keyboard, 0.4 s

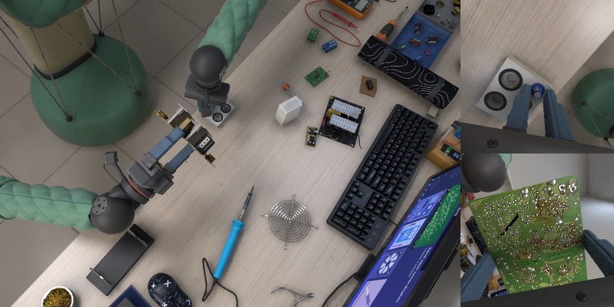R -41 762 354, 68 -29 67, -21 -96 -21, 108. L 3 1002 567, 0 100 0, -97 0 25, 18. Base. Camera 1036, 6 92 39, 100 -7 0

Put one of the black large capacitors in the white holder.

R> x10 L> d2 r59 s13 k2 q2 j4
